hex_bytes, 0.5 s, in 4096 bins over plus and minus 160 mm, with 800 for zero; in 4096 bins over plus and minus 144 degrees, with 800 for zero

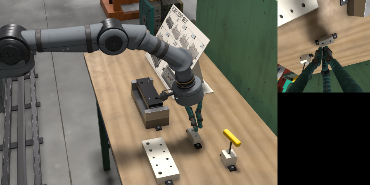R 191 887 1081, 25 97 5, -58 11 81, 9. Base. Camera 966, -1 56 83, 100 2 0

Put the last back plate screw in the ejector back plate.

73EB9E48F7EC82F80BF2E800800800
